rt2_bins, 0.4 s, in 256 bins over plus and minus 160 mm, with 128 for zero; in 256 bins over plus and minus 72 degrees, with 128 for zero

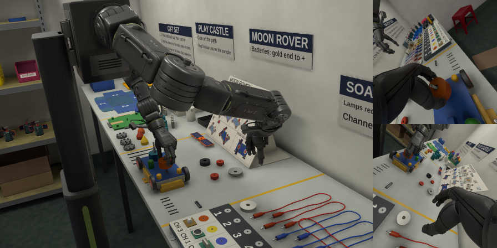R 386 -362 982, 0 0 -100, 17 98 0, 54, tips 13 6 105, 20 72 105, 5 72 105, -8 33 56, -18 32 50. L 192 -70 896, -1 0 -100, -26 97 0, 43, tips 13 -12 104, 20 -67 105, 5 -66 105, -9 -35 47, -18 -35 43. Base. Camera -120 -1171 1451, 32 88 -35, 92 -38 -9

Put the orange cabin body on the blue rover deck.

0 128 128 128 128 128 128 84 128 128 128 128 128 128 128 128 128 128 128 128 128 128 128 128 128 113 128 128 128 168 128 128 128 128 128 128 128 128 128 128 128 128 128 128 128 128 128 128
